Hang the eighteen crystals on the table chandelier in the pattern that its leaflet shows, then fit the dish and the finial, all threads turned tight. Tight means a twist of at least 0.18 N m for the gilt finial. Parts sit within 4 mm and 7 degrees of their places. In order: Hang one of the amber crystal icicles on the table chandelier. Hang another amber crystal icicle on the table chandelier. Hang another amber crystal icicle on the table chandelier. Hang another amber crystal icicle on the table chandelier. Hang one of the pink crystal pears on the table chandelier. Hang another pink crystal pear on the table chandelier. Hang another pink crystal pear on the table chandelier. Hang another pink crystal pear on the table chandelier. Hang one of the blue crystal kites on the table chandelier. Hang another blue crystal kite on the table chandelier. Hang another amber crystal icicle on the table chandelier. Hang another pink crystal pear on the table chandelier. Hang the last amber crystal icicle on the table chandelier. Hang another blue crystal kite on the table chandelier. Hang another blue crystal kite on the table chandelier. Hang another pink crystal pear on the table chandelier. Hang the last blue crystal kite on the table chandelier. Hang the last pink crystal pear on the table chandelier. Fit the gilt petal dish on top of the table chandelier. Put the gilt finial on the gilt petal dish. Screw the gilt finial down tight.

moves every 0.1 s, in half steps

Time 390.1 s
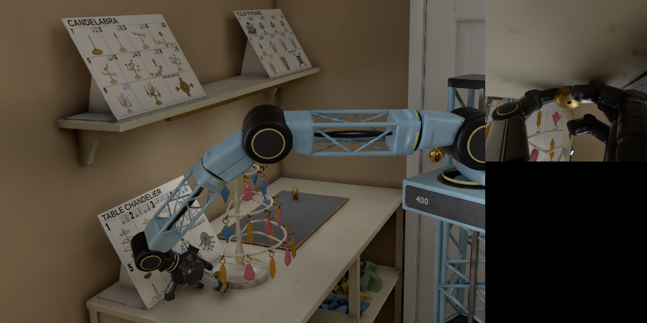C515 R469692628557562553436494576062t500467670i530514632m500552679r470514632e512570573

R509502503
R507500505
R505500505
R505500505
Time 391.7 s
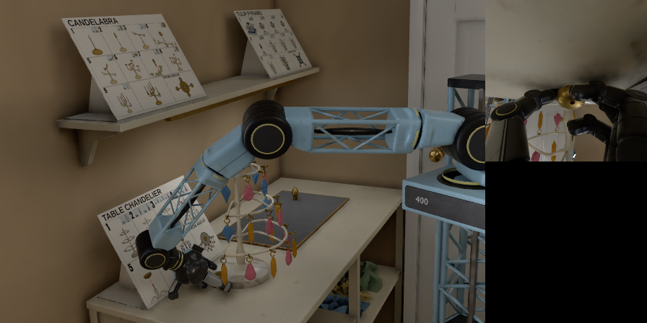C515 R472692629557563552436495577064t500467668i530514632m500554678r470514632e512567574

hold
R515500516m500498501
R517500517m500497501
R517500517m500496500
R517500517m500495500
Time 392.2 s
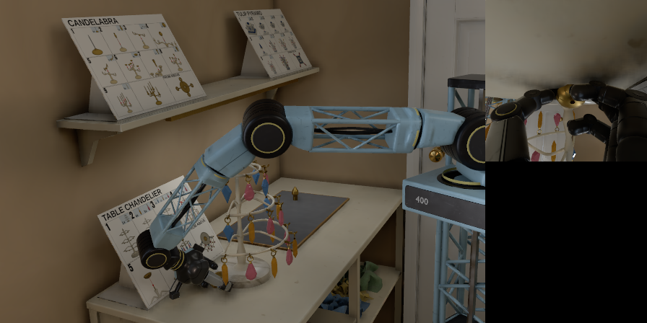C515 R473692630557563552436495577065t500466669i530514632m500554679r470514632e513566574

R517500517m500494500
R517500517
R517500517
R517500517
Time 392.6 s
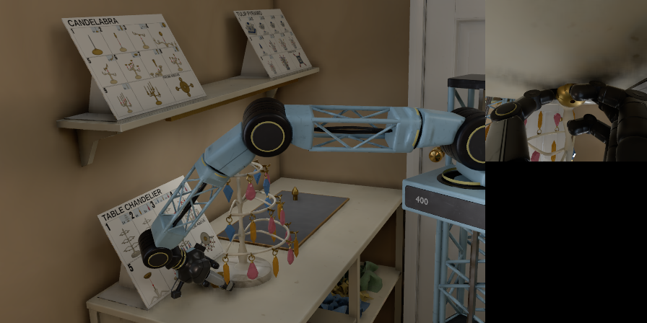C515 R474692631557563552436495577065t500466669i530514632m500554678r470514632e513566574

hold
R514500514
hold
hold
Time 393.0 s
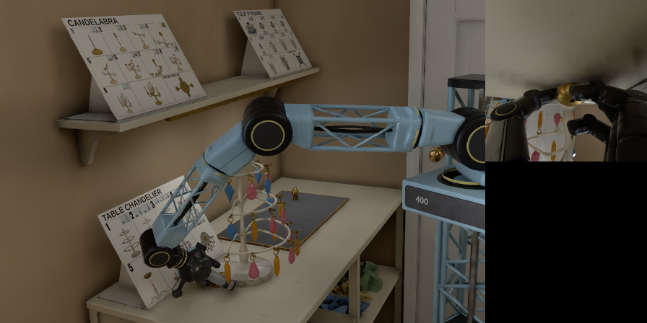C515 R475692631557563552436495577065t500466669i530514632m500554678r470514632e513565574

R508502509
R505502505
R500502502
R498502500
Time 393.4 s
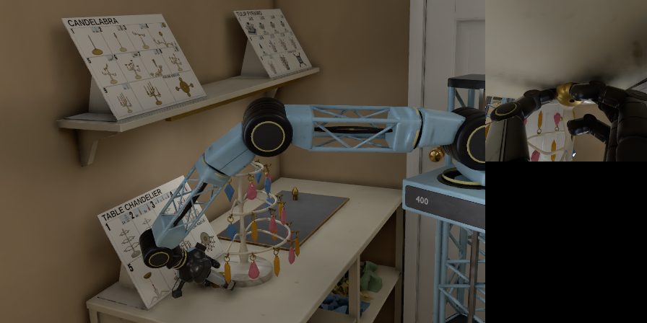C515 R474692632558563552436495577065t500465669i530514632m500553679r470514632e513566574

R498502498m500499499
R500502500500500500500m500501499
R500500498m500502499
hold
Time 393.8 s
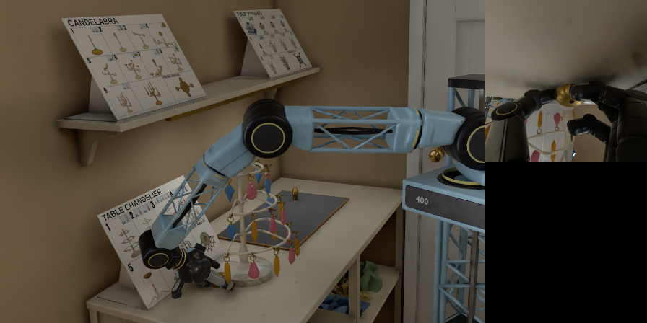C515 R474692631558563552436495577064t500466670i530514632m500553678r470514632e512567574

Rm500501500
Rm500499500
R498500500
R496500499502500502500
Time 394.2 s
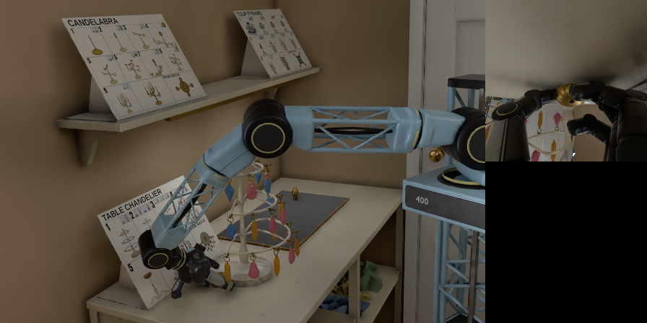C515 R474692631558563552436495577063t500466670i530514632m500553678r470514632e512567574

R493500497
R493500495502500502500
R495502497
hold
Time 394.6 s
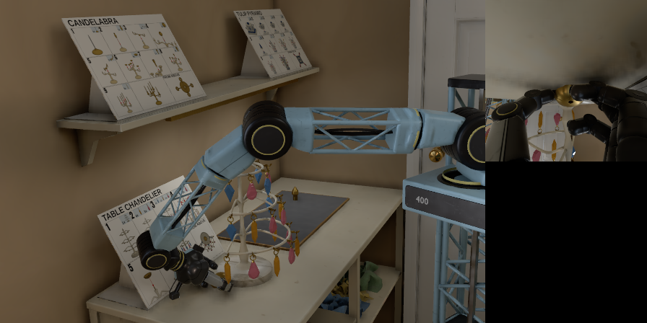C515 R472693631557563553436493577063t500466670i530514632m500552678r470514632e512568573

R500500498
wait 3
Rm500495500
hold
Rt500501501
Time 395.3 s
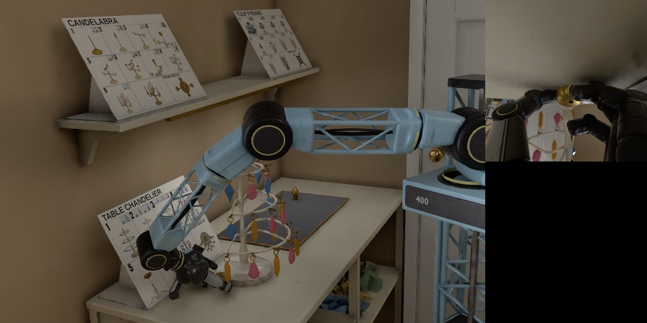C515 R472693630557563553436493577060t500467670i530514632m500549678r470514632e512568573

Rm500496501
Rm500496501
Rm500496501
Rm500495500
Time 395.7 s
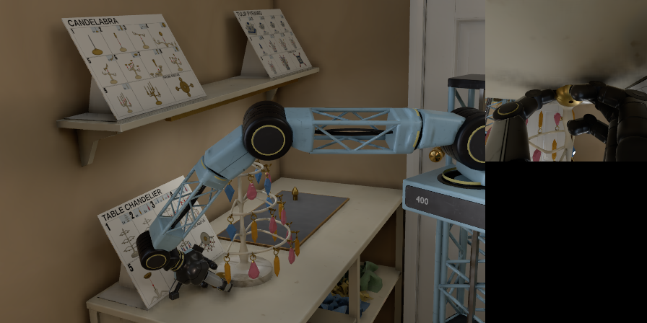C515 R472692630557563553436493577055t500467670i530514632m500545679r470514632e512568573

Rm500494500
hold
R500502500
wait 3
Rm500497499
hold
hold
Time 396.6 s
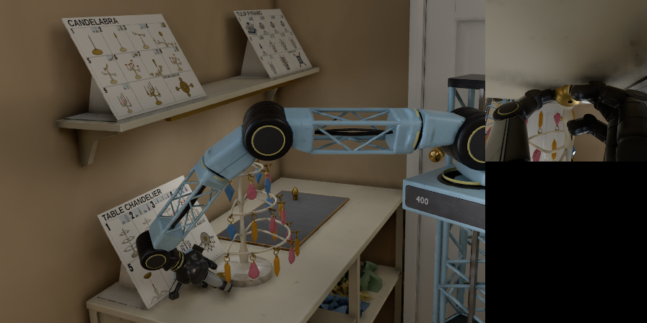C515 R472692630557563553436493577054t500467670i530514632m500544678r470514632e512568573

Rt500500501
hold
R500500500e501496504
Re501496504
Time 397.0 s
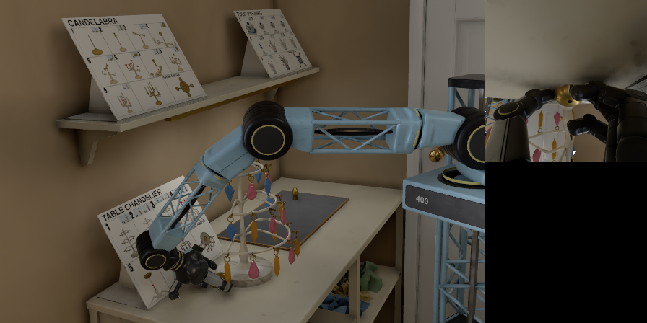C515 R472692630557563553436493577054t500466671i530514632m500544678r470514632e512568573

R500498500
R498496498m500497500
R495494497
hold
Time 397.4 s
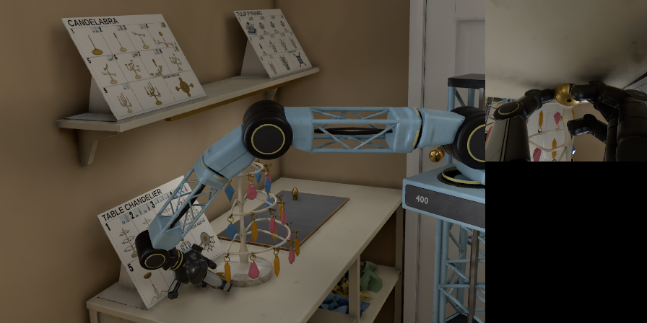C515 R472692630557563553436493577053t500466672i530514632m500542678r470514632e512567573

Rm500496500
hold
Rm500497500
hold
Rm500505500
Rm500506500
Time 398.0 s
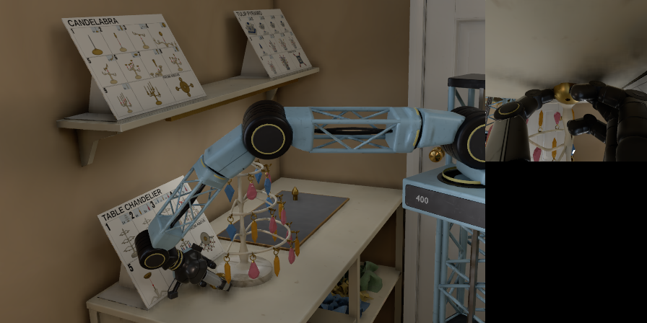C515 R472692630557563553436493577053t500466672i530514632m500542678r470514632e512567573

Rm500507501
Rm500505500
Rm500502500
hold
Rm500499500
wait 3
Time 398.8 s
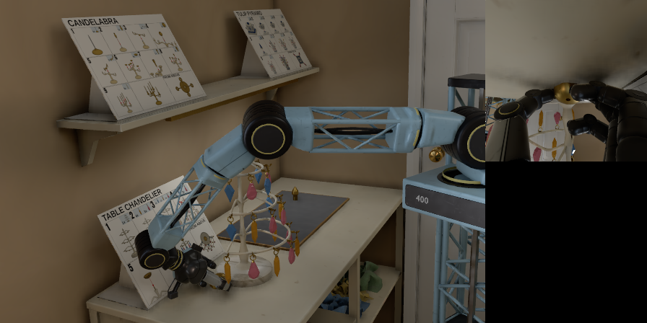C515 R472692630557563553436493577058t500466672i530514632m500547679r470514632e512567573

R495494497
R490486491500498500500
R486482490500492500500
R484482490500484500500m500501500
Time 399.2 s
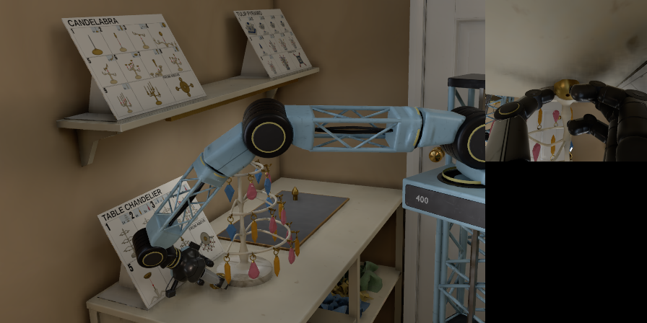C515 R470689628555563555434493574058t500466672i530514632m500547679r470514632e513566572

R482486491500478498500
R484492490500476498500
R489500496500480498500
R493500497500488500500
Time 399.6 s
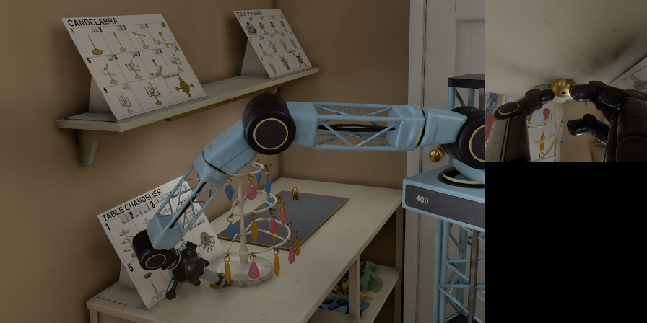C515 R466688627547562562423494564058t500466672i530514632m500548679r470514632e513563567

R498500500500494500500
hold
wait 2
Rt500493498m500489499
hold
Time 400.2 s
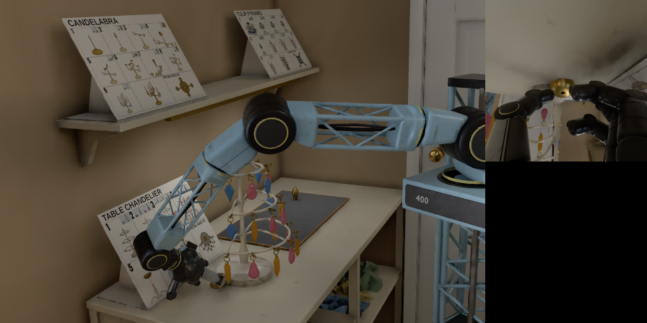C515 R466688627546562563422494563057t500466671i530514632m500546679r470514632e513562566

Rt500494498
Rt500497498m500496500
hold
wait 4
Rt500484503
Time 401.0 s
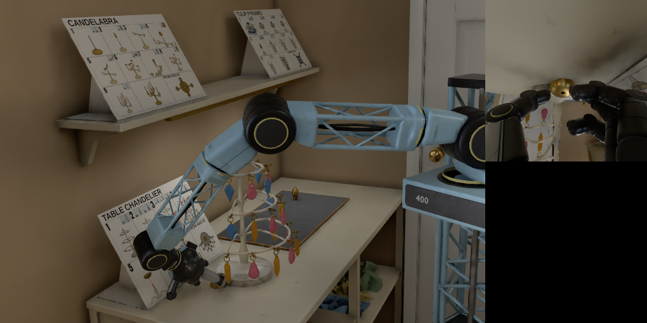C515 R466688627546562563422494563054t500460668i530514632m500537678r470514632e513562566

hold
Rt500486503
Rt500493502
Rt500497501
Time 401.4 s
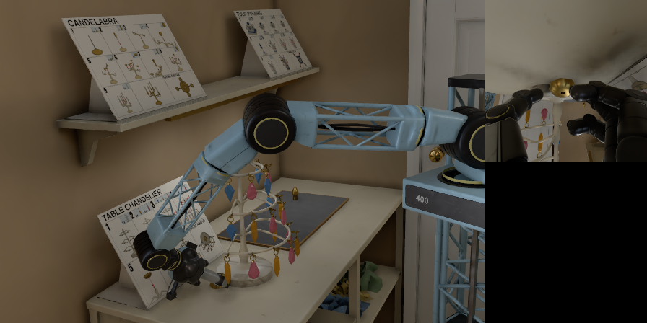C515 R466688627546562563422494563069t500445672i530514632m500537678r470514632e513562566

hold
Rt500496501
Rt500491502
Rt500493502
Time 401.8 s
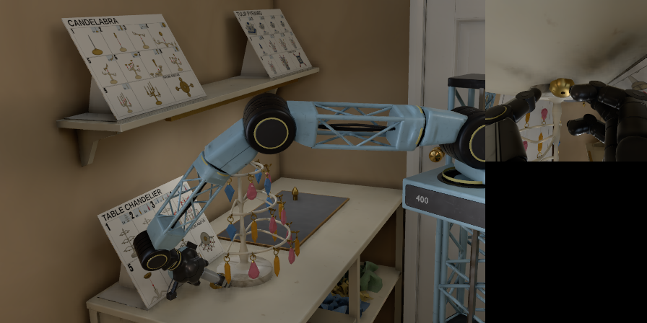C515 R466688627546562563422494563074t500440674i530514632m500537678r470514632e513562566

Rt500493502
Rt500497501
hold
Rt500516500
Rt500516500
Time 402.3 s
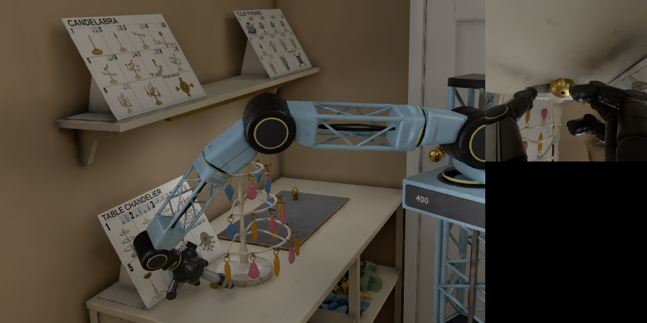C515 R466688627546562563422494563079t500435676i530514632m500537678r470514632e513562566

hold
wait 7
Rt500497500
hold
hold
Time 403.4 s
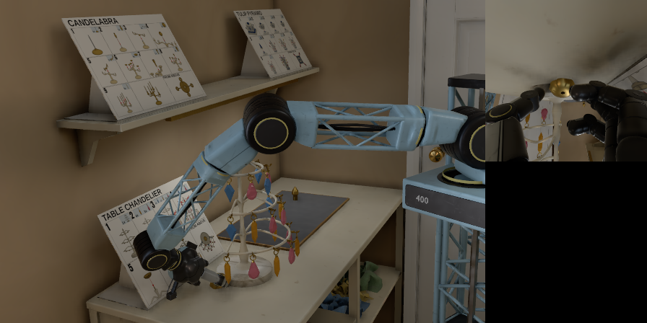C515 R466688627546562563422494563067t500447676i530514632m500537678r470514632e513562566

Rt500498500
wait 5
R501502504
R502506510
R502510514
R504512513
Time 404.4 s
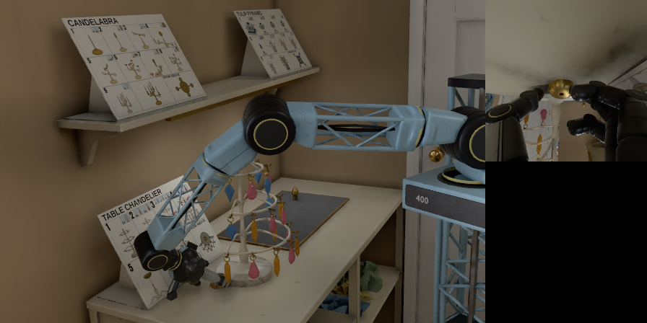C515 R466689629546562563422494563068t500446676i530514632m500537678r470514632e513563567

R506512511
R506512511
R506510509
R503508508
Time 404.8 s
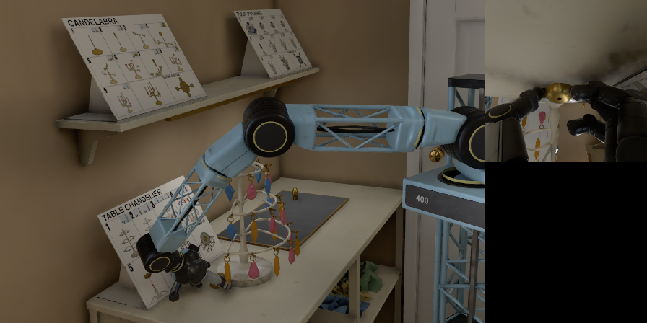C515 R467691631546562563422494563068t500446676i530514632m500537678r470514632e513565568

R501504504
R501504504500500500500t500499500
hold
R502504502500500500500
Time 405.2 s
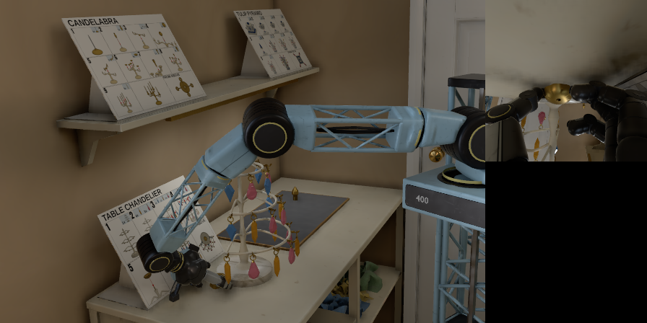C515 R467692632547562563422495563069t500445676i530514632m500537678r470514632e513565569

Rt500501500
hold
Rt500502500
R503502504
Rt500502501
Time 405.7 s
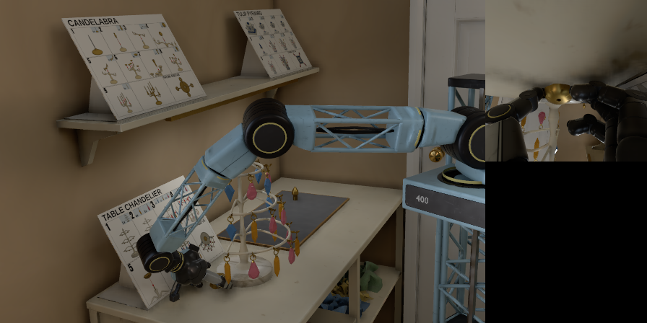C515 R467692632547562562422496563068t500445676i530514632m500537678r470514632e513566569

hold
hold
Rt500501500m500490500
Rm500493502
Rt500500499m500493502
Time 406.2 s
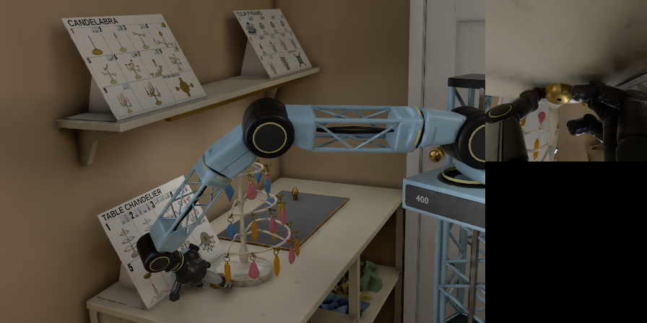C515 R468692632547562562422496563062t500445676i530514632m500530679r470514632e513565569

Rm500493501
Rm500491500
R502502502m500490499
Rm500490499
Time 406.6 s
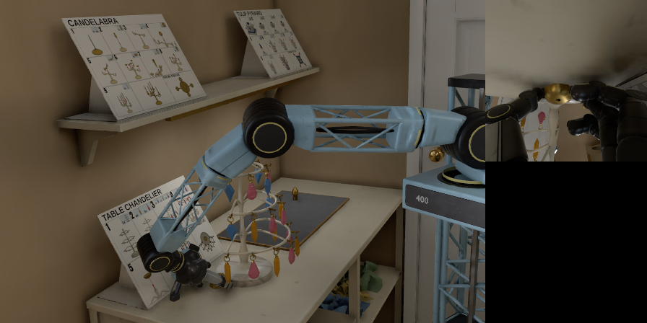C515 R468692632547562562422496563055t500445675i530514632m500523680r470514632e513565569

Rm500490499
Rt500501501m500489498
Rt500502502m500489498
R502502500t500504502
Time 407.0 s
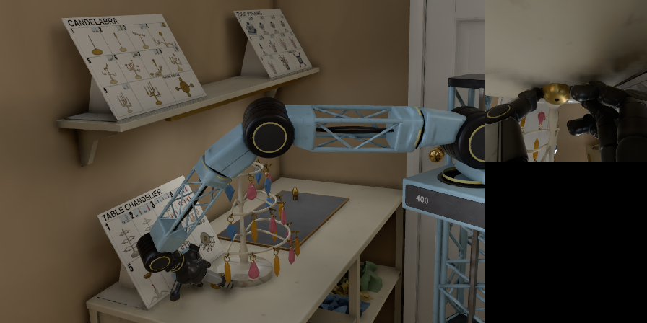C515 R467692632547562563422495563054t500443676i530514632m500520680r470514632e513565569

Rt500506502
Rt500508501
Rt500510500
Rt500511498
Rt500512497
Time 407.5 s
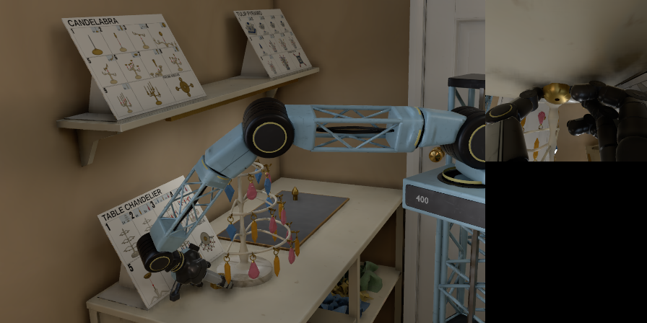C515 R468691632547562562422496563053t500445677i530514632m500521681r470514632e513565569

Rt500512496
Rt500512496
hold
Rt500510499
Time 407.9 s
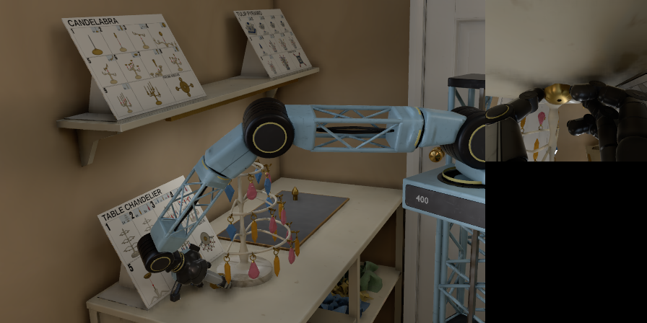C515 R468692632547562563422495563052t500448673i530514632m500523682r470514632e513565569

Rt500507502
R500498500t500505504
R500498500
R500496500
